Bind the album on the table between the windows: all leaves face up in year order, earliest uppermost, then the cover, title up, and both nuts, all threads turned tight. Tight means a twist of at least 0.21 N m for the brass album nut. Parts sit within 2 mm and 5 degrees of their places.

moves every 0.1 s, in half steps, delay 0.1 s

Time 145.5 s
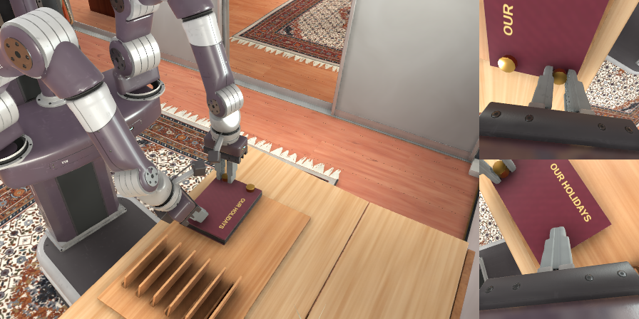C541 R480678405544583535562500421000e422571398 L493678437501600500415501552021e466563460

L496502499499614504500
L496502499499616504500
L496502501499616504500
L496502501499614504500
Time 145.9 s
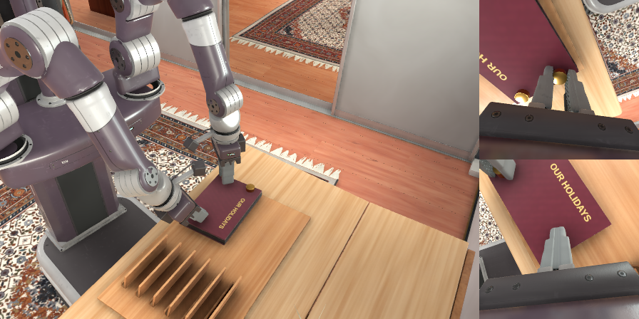C541 R480678405544583535562500421000e422571398 L493678436501600500482500598021e466563460

L496500501501614504500
L496500501502614502500
L498502502500614502500
L498502502502614502500
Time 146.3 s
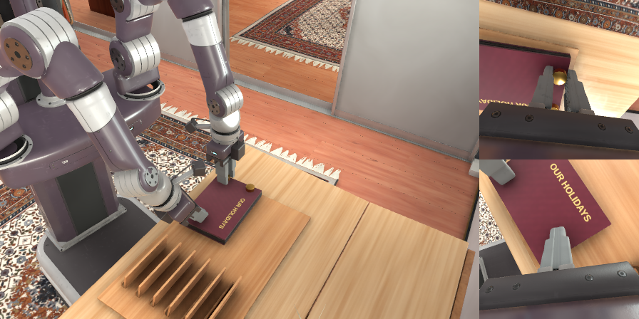C541 R480678405544583535562500421000e422571398 L493678436501600500560500580021e466563461

L498500502502616502500
L499500504502616502500
L499502504502614502500
L499502504502614502500
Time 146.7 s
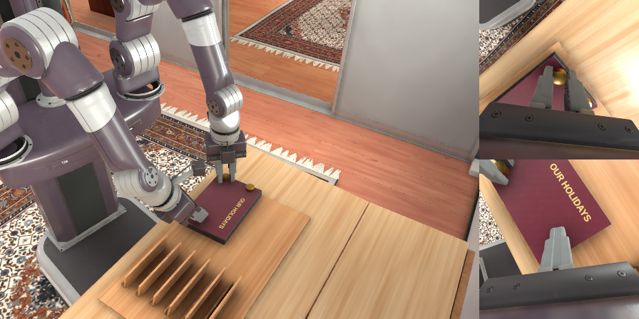C541 R480678405544582535562500421000e422571398 L493678436501600500600499508021e466563460

L499502504502616502500
L499502504502616502500
L500502502502614502500
L500500502502614502500
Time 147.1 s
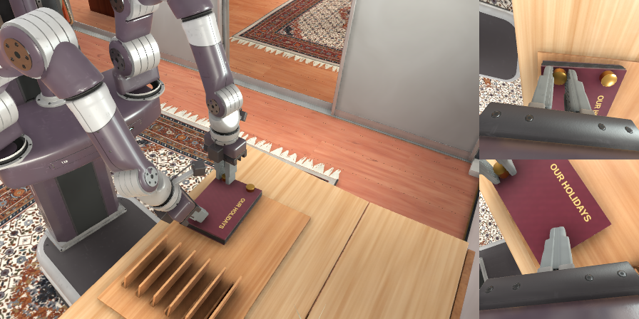C541 R480678405544582535562500421000e422571398 L493678436501600499573499432021e466563460

L500502502502614502500
L500502502502614502500
L500500502502616502500
L500500502502608502500
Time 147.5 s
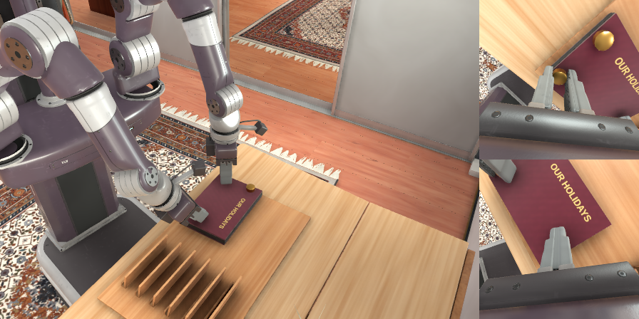C541 R480678405544582535562500421000e422571398 L493678436501600499499499400021e466563460

L498502502502568502500
L498502500502526500500
hold
hold
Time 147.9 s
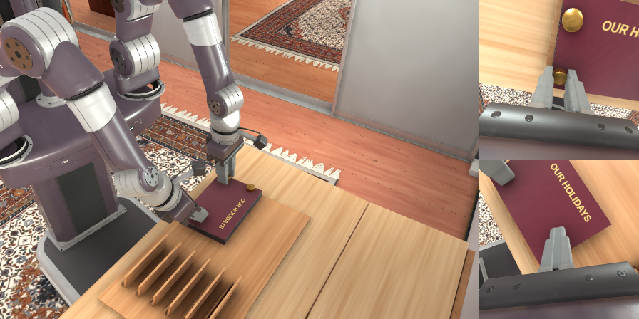C541 R480678405544582535562500421000e422571398 L493678436500600500449500414021e466563460

L498500500502500500510
hold
hold
hold
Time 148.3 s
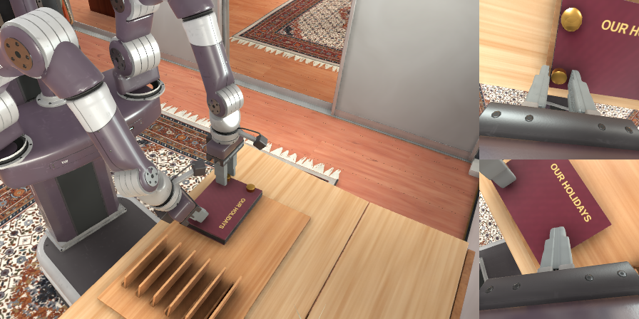C541 R480678405544582535562500421000e422571398 L493678436500600500449500414031e466563460

L500502500500492500500
L500502500500452500500
L500502500500410500500
L498502500500390500500
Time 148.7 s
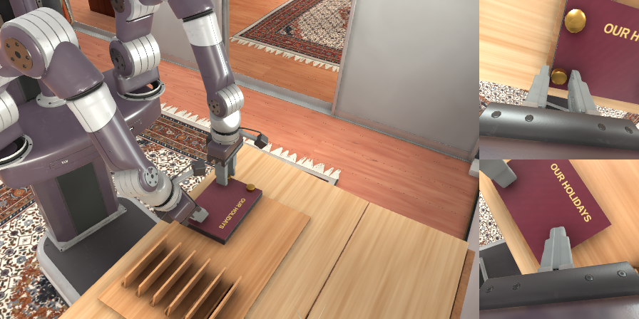C541 R480678405544582535562500421000e422571398 L493678436500600500461500408031e466563460

L498502500500386498500
L500502502502386498500
L500502502502386500500
L500502500500386500500
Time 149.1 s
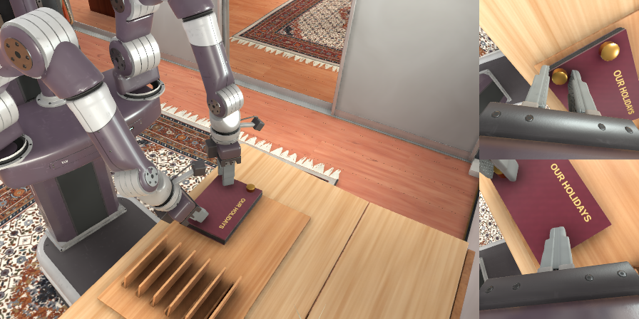C541 R480678405544582535562500421000e422571398 L493678436500600500541500409031e466563460

L498500500500386498500
L498500500502384498500
L498502500502384500500
L500502500500386500500
